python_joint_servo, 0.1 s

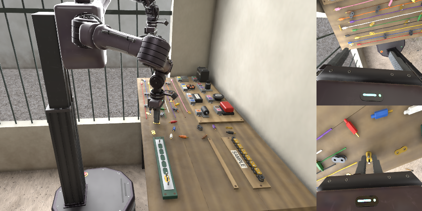R joints 83 45 -113 115 -67 -16 6, 366 -170 23, 0 0 -100, -47 -88 0, 17. L joints 149 55 -139 117 -79 28 -59, 418 292 289, 0 0 -100, -36 -93 0, 110. Torso joints 805. Base. Camera 158 -1169 596, 19 88 -44, 98 -20 2
right.servo_j([1.452, 0.781, -1.972, 2.004, -1.161, -0.278, 0.100])
right.gripper.move(0.017)
left.servo_j([2.593, 0.953, -2.424, 2.050, -1.377, 0.488, -1.038])
left.gripper.move(0.110)
torso.move(0.805)
base.move(0.000, 0.000, 0.000)

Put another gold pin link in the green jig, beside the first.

right.servo_j([1.441, 0.779, -1.976, 1.996, -1.149, -0.288, 0.091])
left.servo_j([2.594, 0.954, -2.424, 2.051, -1.377, 0.487, -1.038])
